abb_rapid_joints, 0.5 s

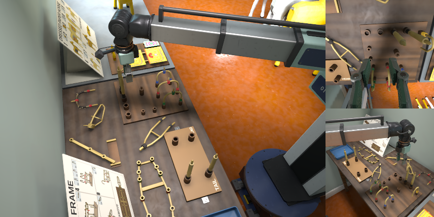R joints 27 90 193 193 0 -90 -27, 800 -386 210, -1 0 -100, -1 -100 0, 36. Torso joints 694. Base. Camera 884 316 884, -20 -59 -79, -96 29 3
MoveAbsJ [27.3,89.7,192.5,192.5,0.0,-90.1,-26.7], vmax, fine, tool0;
g_MoveTo 35.7;
Set_torso [693.8];
Set_base [0.0,0.0,0.0];

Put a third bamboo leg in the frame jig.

MoveAbsJ [29.6,88.9,216.0,216.0,-0.2,-89.0,-29.1], vmax, fine, tool0;
